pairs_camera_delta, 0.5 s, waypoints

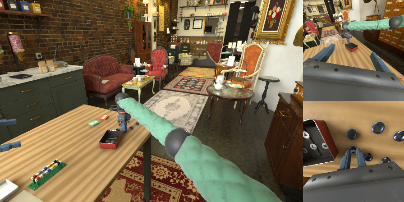R -178 183 1063, 0 92 38, 12 -38 92, 18. L -506 117 596, 74 -11 67, 59 59 -55, 110. Camera 604, 0 -92 -39

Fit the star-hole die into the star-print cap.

R: position x=+0 y=+3 z=+1 rotation rx=+0.1 ry=+0.0 rz=+0.0 grip=-3 | L: position x=+0 y=+0 z=+0 rotation rx=+0.1 ry=+0.0 rz=+0.0
